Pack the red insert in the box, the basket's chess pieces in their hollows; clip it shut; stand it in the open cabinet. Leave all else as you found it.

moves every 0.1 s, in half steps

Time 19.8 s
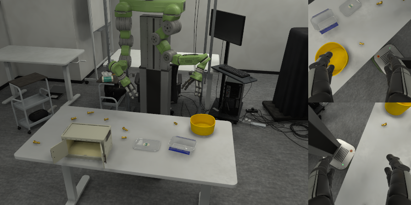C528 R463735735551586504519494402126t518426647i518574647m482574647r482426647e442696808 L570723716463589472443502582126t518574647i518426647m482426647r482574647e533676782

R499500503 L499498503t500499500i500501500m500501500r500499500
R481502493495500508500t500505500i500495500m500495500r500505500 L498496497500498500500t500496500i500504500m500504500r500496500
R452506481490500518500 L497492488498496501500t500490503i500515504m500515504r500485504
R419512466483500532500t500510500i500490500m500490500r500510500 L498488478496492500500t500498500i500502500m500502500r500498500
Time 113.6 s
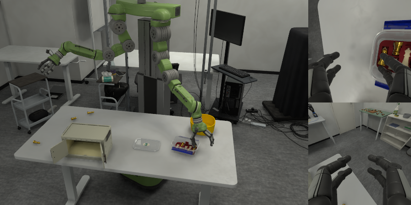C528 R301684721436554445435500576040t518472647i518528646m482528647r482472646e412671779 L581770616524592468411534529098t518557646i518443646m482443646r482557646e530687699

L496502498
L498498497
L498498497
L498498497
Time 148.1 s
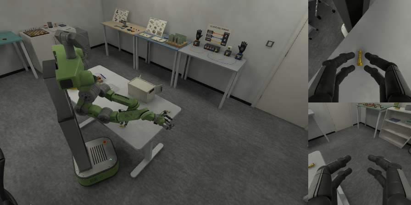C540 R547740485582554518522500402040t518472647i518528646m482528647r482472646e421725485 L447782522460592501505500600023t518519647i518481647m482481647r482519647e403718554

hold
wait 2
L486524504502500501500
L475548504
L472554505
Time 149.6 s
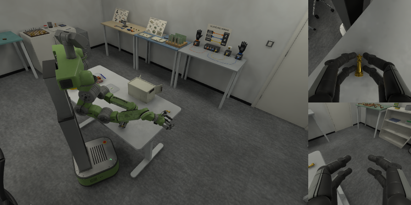C540 R547740485582554518522500402040t518472647i518528646m482528647r482472646e421725485 L443792522459591502504499600012t518514647i518486647m482485646r482515647e400725555

Lt500495500i500505500m500504500r500495500
Lt500495500i500505500m500501500r500495500
Lt500495500i500505500m500499500r500500499
Lt500495500i500505500r500500499
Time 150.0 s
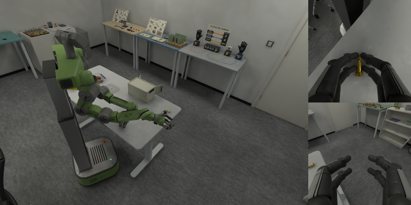C540 R547740485582554518522500402040t518472647i518528646m482528647r482472646e421725485 L443792522459591502504499600001t518508647i518491647m482485647r482513647e400725555

Lt500499499i500502499m500503499r500496499
Lt500496497i500507496m500509497r500490497
Lt500491495i500514493m500516494r500483494
Lt500487493i500518490m500521491r500479490
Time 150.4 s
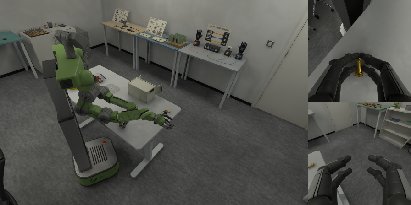C540 R547740485582554518522500402040t518472647i518528646m482528647r482472646e421725485 L443792522459591502504499600000t518505646i518494646m482486646r482511646e399725555

Lt500494497i500509496m500511496r500488495
Lt500500499i500502499m500505498r500495498
L497494501i500501499
L497476501
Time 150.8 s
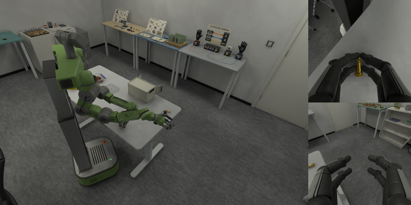C540 R547740485582554518522500402040t518472647i518528646m482528647r482472646e421725485 L442792522459591502504499600000t518507645i518493646m482486646r482512646e399724555

L499450502m500506498
L499422502r500494498
L497408501
L497432501
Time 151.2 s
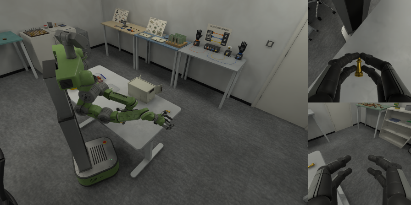C540 R547740485582554519522500402040t518472647i518528646m482528647r482472646e421725485 L443777522460592502504500600000t518507645i518493645m482486646r482512647e399716555

Lt500498500
hold
L499498502i500503499
hold
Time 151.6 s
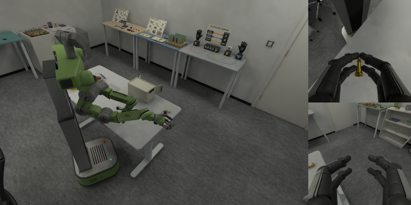C540 R547740485582554519522500402040t518472647i518528646m482528647r482472646e421725485 L443775522459591502504500600000t518506646i518493645m482486646r482512647e399713555

Lt500498499 B500500501
B497501508
B492504522
B485508539
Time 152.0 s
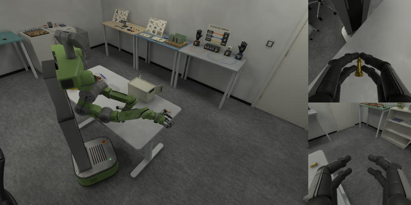C540 R547740489582554521525500403040t518472647i518528646m482528647r482472646e421725487 L442775524459591501501499600000t518506646i518493646m482486646r482512647e397713556

B479511554
B474512565
B472513572
B471513574
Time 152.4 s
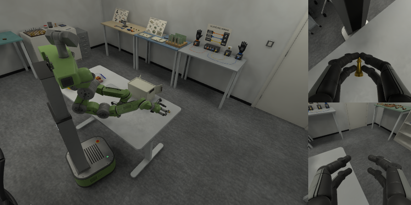C540 R537739527576554536543500410040t518472647i518528646m482528647r482472646e415725497 L427775540460591493481500598000t518506646i518493646m482486646r482512647e379713562

B471513573
B474512567
B478511557
B483508544
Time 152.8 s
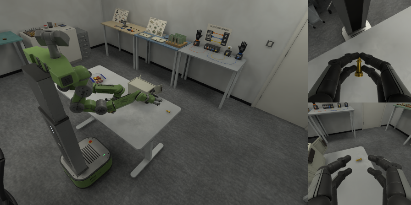C540 R522740558568554549559500419040t518472647i518528646m482528647r482472646e408725508 L411775551462591486464500593000t518506646i518493646m482486646r482512647e361713564

B489505529
hold
hold
hold
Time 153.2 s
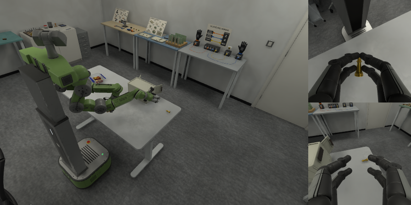C540 R519740563567554552562500421040t518472647i518528646m482528647r482472646e406725510 L409775553462591484461500592000t518506646i518493646m482486646r482512647e355713564

hold
hold
hold
hold
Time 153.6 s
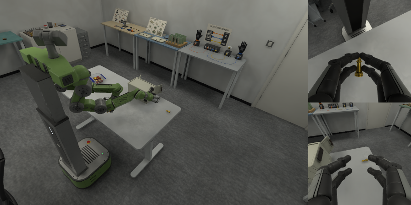C540 R519740563567554552562500421040t518472647i518528646m482528647r482472646e406725510 L409775553462591484461500592000t518506646i518493646m482486646r482512647e355713564

hold
hold
hold
hold
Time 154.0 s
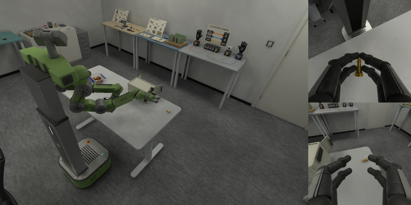C540 R520740563567554552562500421040t518472647i518528646m482528647r482472646e406725510 L409775553462591484461499592000t518506646i518493646m482486646r482512647e355713564

L498496503501498498500
L501490526505486491500
L506482554511472481500
L513472583518456473500
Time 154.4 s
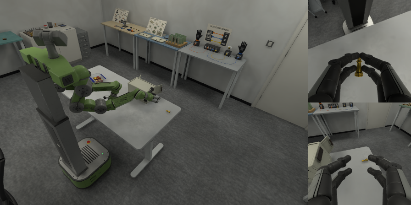C540 R520740563567554552562500421040t518472647i518528646m482528647r482472646e406725510 L410774558469594484452499588000t518506646i518493646m482486646r482512647e352714566

L517466599521446466500
L519466608523442463500
L516468610523442463500
L515470612523442467500
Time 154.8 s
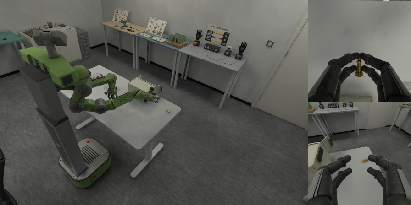C540 R519740563567554552562500421040t518472647i518528646m482528647r482472646e406725510 L415767582501600495419504559000t518506646i518493646m482486646r482512647e341719571

L512474613521444468500
L509480613518446473500
L505484616513450477500
L503488617511452481500
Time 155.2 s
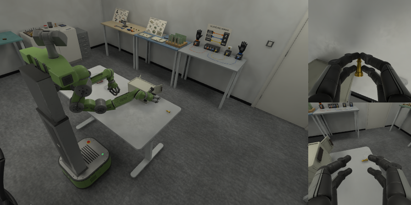C540 R519740563567554552562500421040t518472647i518528646m482528647r482472646e406725510 L418763606518598509405515526000t518506646i518493646m482486646r482512647e337722575

L500490617509452480500
L494492616509450480500
L489492616510450478500
L481494614510452478500
